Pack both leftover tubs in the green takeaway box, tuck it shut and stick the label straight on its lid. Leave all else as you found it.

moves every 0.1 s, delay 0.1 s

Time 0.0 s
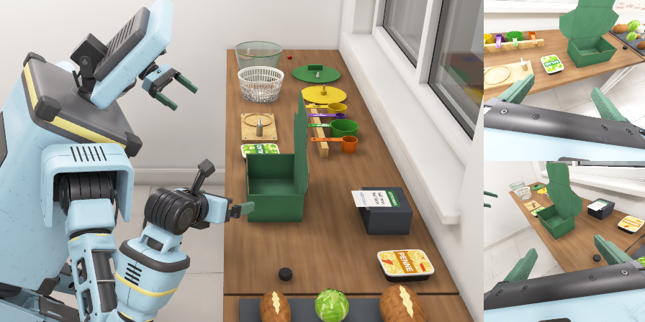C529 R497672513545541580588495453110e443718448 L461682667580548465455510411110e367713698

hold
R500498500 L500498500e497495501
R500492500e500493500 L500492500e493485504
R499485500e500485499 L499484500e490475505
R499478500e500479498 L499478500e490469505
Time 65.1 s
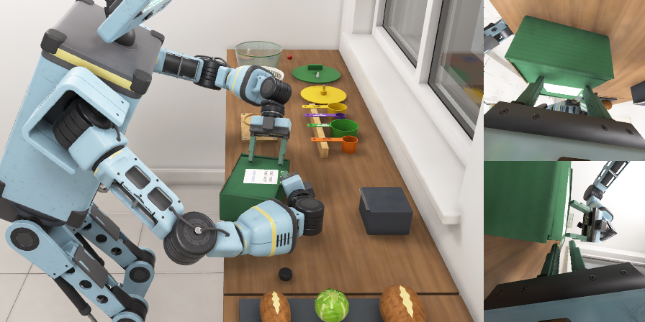C529 R534705591481510598466406503006e477689501 L520705610486574434597496475075e477673703

hold
hold
hold
hold
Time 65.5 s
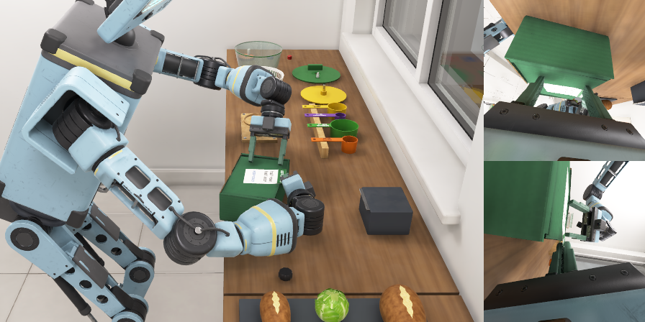C529 R534705591481510598466406503002e477689501 L520705610486574434597496475075e477673703

hold
R500502500499500498500e501496497
R499501500499500496500
R499500500499500493500
R498500500499499492500
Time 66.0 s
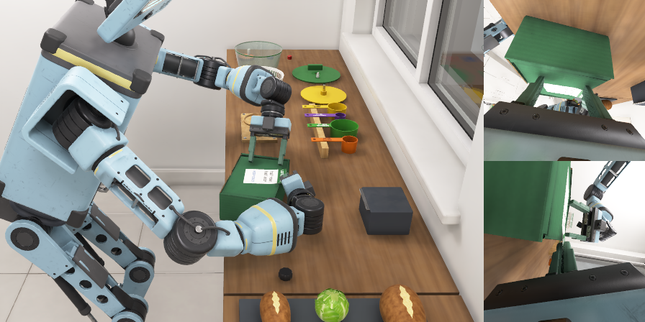C529 R534704591481511598463407504002e477688500 L520705610486574434597496475075e477673703

R497500500499499491500
R496500500498500491500
R496499501498499491500
R495500501498499491500
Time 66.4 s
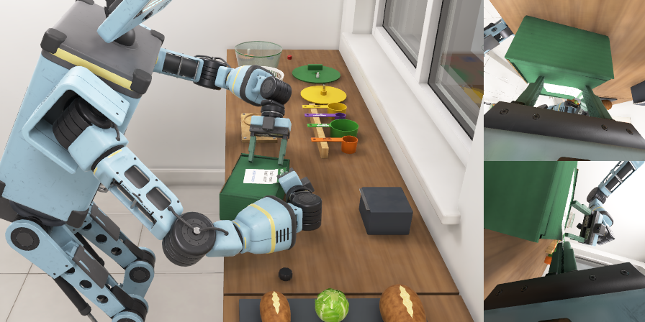C529 R533703591484515598452413505001e476687498 L520705610486573434597496475075e477673703

R495500501499499491500
R495500501499499491500
R495500501498499492500
R495501501498499493500
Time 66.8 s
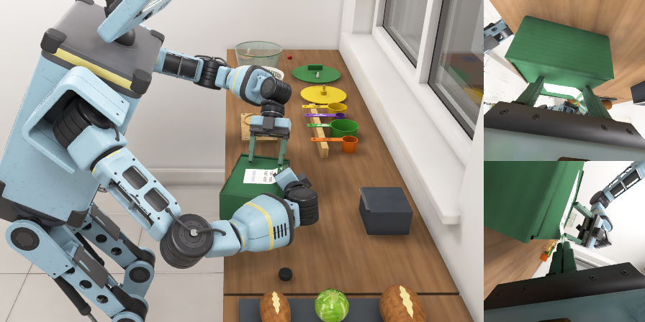C529 R532701591486517597441420506001e475687496 L520705610486574434597496475075e477673703

R496502500499499495500
R496503500499498497500
hold
R497504500499499500500
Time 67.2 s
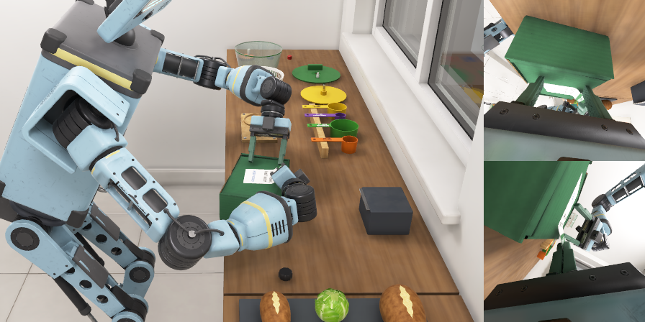C529 R532700591487519597436424506000e475687495 L520705610486573434597496475075e477673703

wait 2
R497503500
R498502500499499499500
R498500500
R498497500499499498500
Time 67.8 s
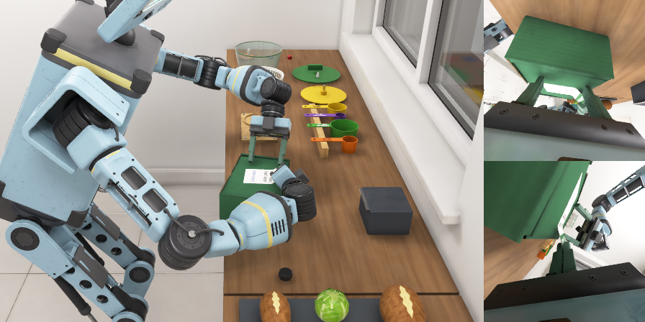C529 R532700591487519597436424507000e475687495 L520705610486573434597496475075e477673703

R497494500499499498500
R496492500500498497500
R496490501500498497500
R497489501500499498500
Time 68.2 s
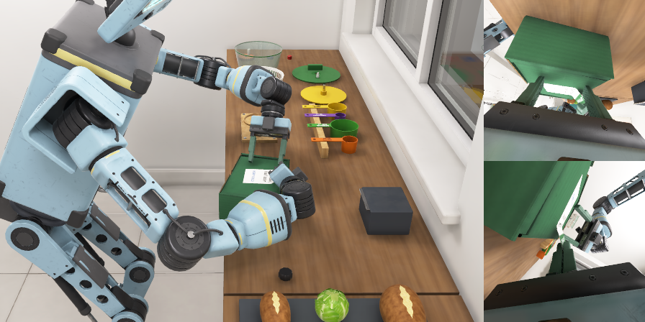C529 R531699591487522597432427508001e474686493 L520705610485573434597496475075e477673703

R498490501501499499500
R498491500
R499492500502499500500
R499491500
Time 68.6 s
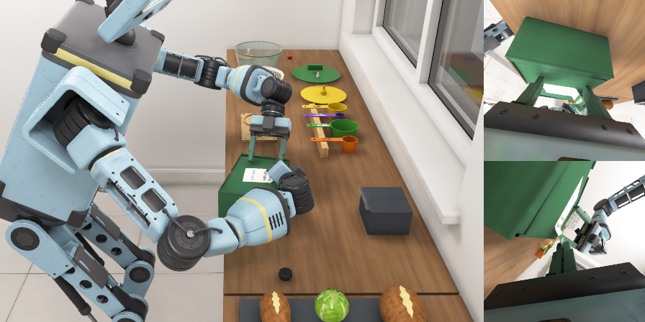C529 R530698591488524596431429509001e474686492 L520704610485573434597496474075e477673703

Re502497499
hold
hold
hold
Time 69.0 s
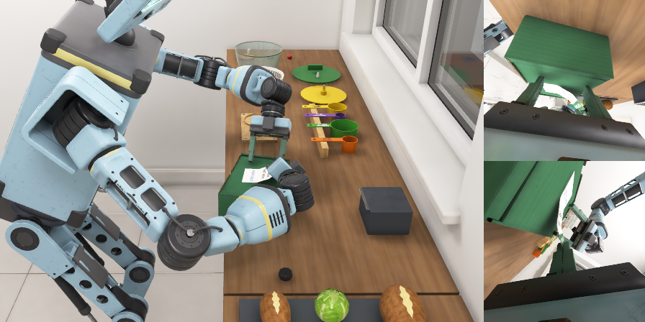C529 R530696591488522597430429507000e475685492 L520705610486573434597496475075e477673703

R500500500
R500499500500500501500
R499498500
R499496500500500501500
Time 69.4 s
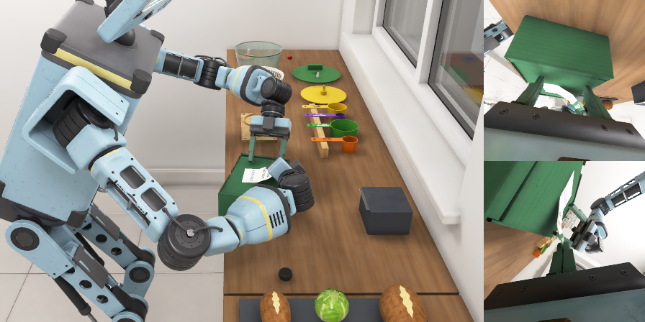C529 R530695591487522597431428507000e475685492 L520705610486574434597496475075e477673703

R498495500500500502500
R499495500
R499495500501500502500
R500495499
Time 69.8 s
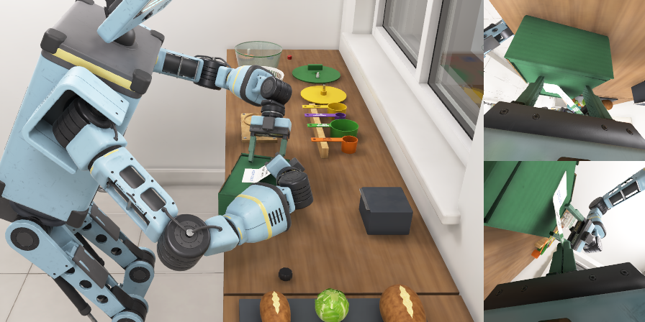C529 R528693591487521597433427507000e474684491 L520705610486574434597496475075e477673703

R500494499500500501500
R500493499500500501500
R501492499
R501492499501500501500 L499508501
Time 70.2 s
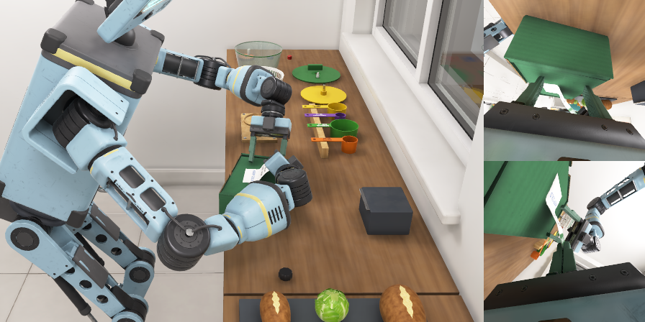C529 R527691591486521597434425507000e475683490 L521705609486573434597496475075e477673703

R499495500501500502500
R498495501500500502500
R498496501500500502500
R498496501
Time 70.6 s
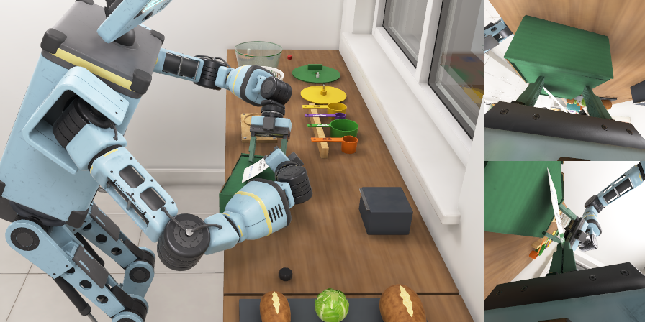C529 R527689591486520597436424506000e475683490 L521705609486573434597496475075e477673703

R499496500500500501500
R499496500500500502500
R499496500
R499496501500500501500
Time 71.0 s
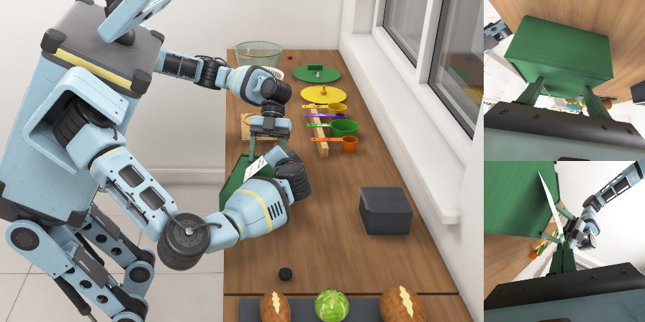C529 R526687591485520597438422506000e475682489 L521705609486573434597496475075e477673703

R499496500500500501500
R499498500
hold
hold
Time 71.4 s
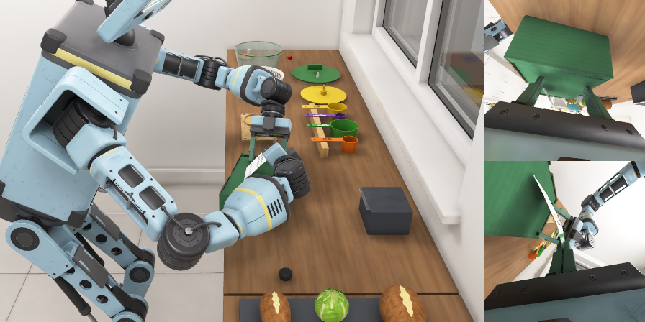C529 R525685591485519597438422506000e475682489 L521705609486573433597496475075e477673703

R501499500
R500497500
R499495500500501501500
R497495500500503501500
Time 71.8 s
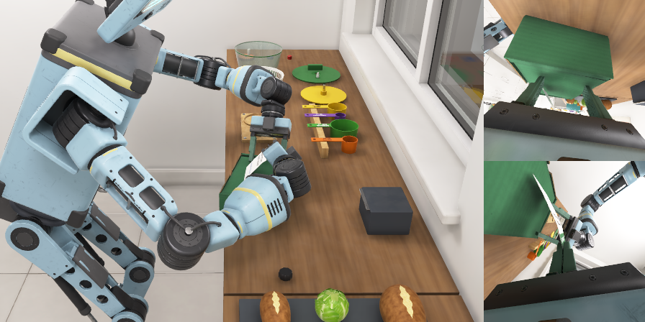C529 R525684591485519597438421506000e475681488 L521705609486573433597496475075e477673703

R494496500500505500500e493496488
R491498500500507500500
R490499500500507500500
R490500500501506500500
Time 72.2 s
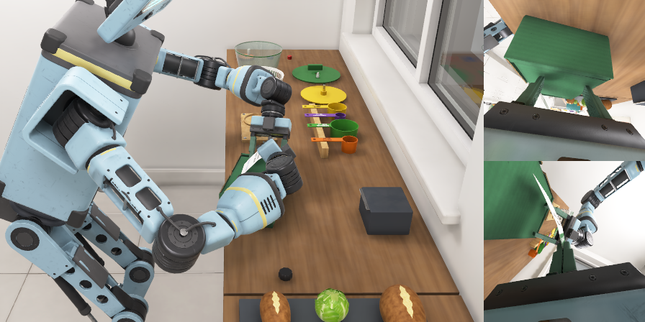C529 R522682591493520598440421512000e471680483 L521705609486573434597496475075e477673703

R493500499501505500500
R495500499500503500500
hold
R500500501500501500500
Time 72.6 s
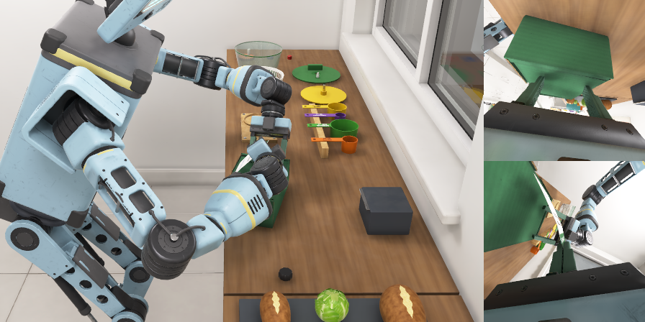C529 R519682591499519598440421515000e468680480 L521705609486573434597496476075e477673703

hold
hold
R501502500
R501504500
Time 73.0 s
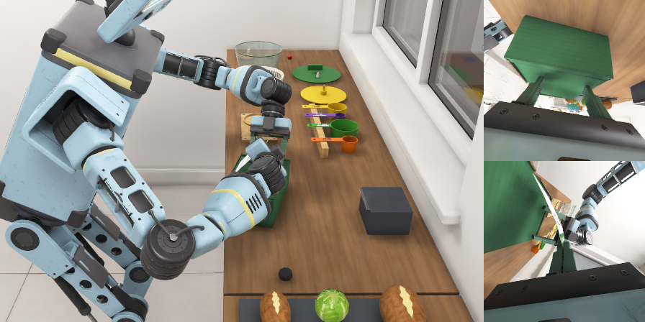C529 R519682591500519598440421515000e468680480 L521705609486573434597496476075e477673703

R501506500
R501508500500499500500
R502509501
R503509500
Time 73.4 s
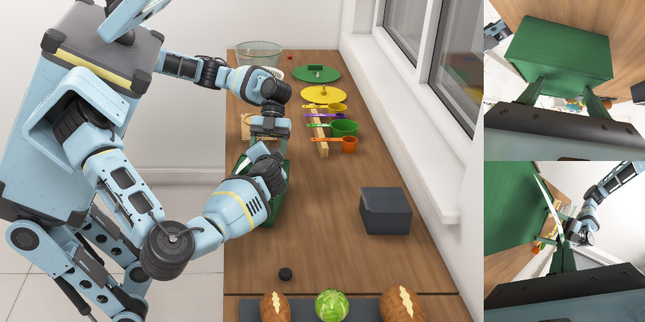C529 R519685591500519598440421515000e467682481 L521705609486573434597496476075e477673703

R503509499
R503509499
R504510500499500499500
R505510500499500498500
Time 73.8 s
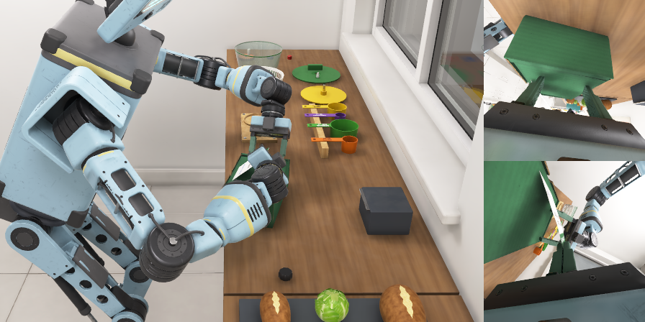C529 R520689591500519598440421515000e467684482 L521705609486573434597496476075e477673703

R506511499500500498500
R507511498499500497500
R506511499499500497500
R505511499499500497500e501501501
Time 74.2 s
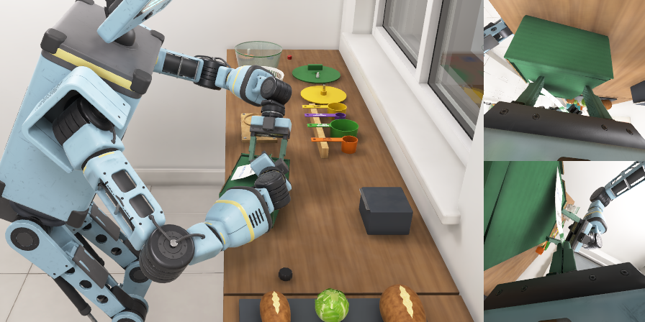C529 R523693591500520598437424516000e467686484 L521705609486573434597496476075e477673703

R504510499499500497500
R505509499
R504508499500500498500
R503506499
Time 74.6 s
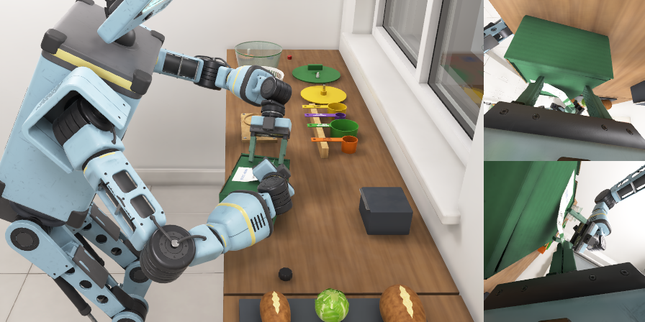C529 R524698590501521598434427516000e467687484 L521705609486573434597496476075e477674703

R503504500499501499500
R503503500499501499500
hold
R503501499
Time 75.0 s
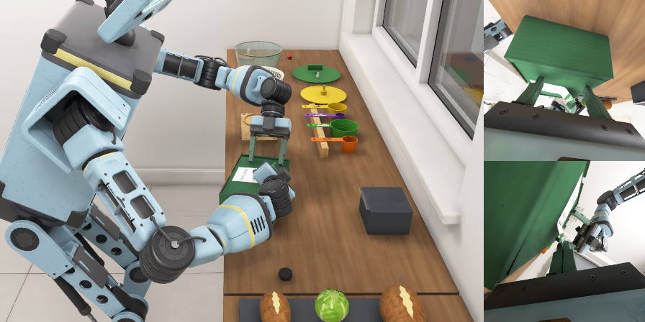C529 R524699590501522598433428517000e467687485 L521705609486573434597496476075e477674703

hold
hold
R500500500500500500500
hold
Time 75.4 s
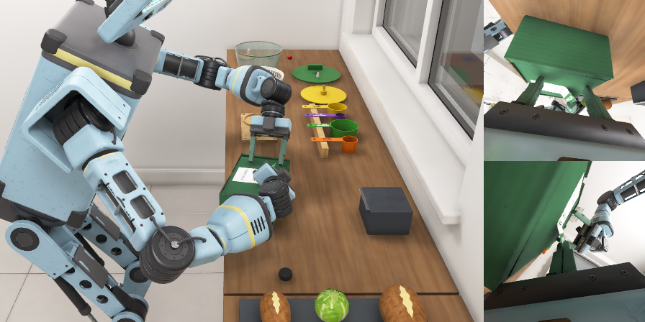C529 R524699590501522598433428517000e467687485 L521705609486573433597496476075e477674703

hold
hold
R501500500500500500514
hold
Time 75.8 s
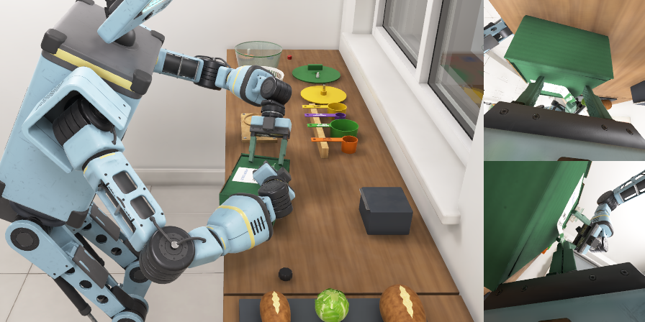C529 R524699590501522598433428517000e467687485 L521705609486573433597496476075e477674703

hold
hold
R501500500
R504500500
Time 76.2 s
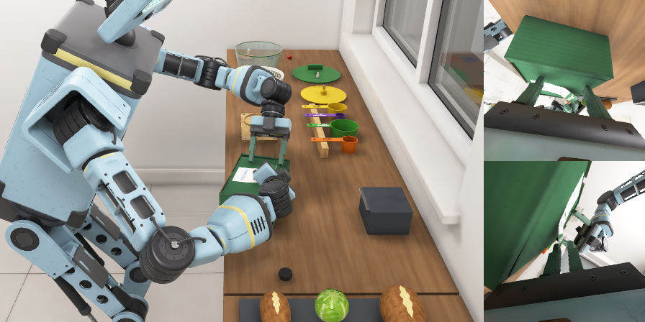C529 R525699590501522598433428517014e467687485 L521705609486573433597496476075e477674703

R506499499
R509497498500501500500
R510497498
R510495498501500501500
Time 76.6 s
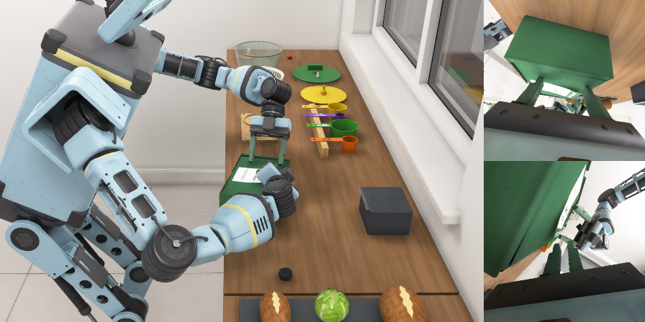C529 R528698589502522598433428517014e468687486 L521705609486573433597496476075e477674703

R509494498501500502500
R507495498500500502500
R504496499
R502498500500500501500
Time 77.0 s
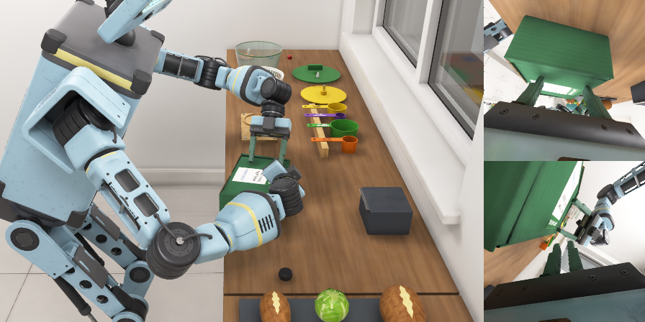C529 R531696589501521598435426516014e470686487 L521705609486573433597496476075e477674703

hold
R501501500
hold
R500500500501500501496
R497497501501500503500
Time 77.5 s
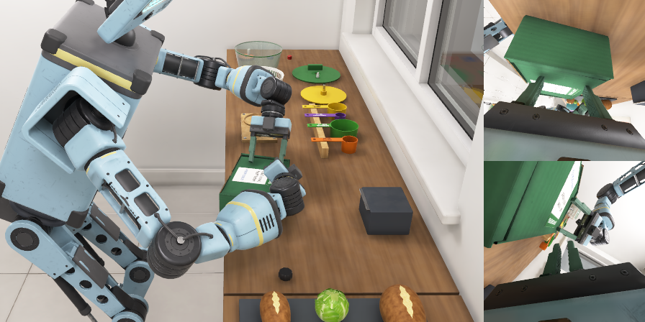C529 R531696589501521598435426516013e470686487 L521705609486573433597496476075e477674703

R494495501501500505497
R491493502501498505500
R490494503499496502500
R491496503497495495500
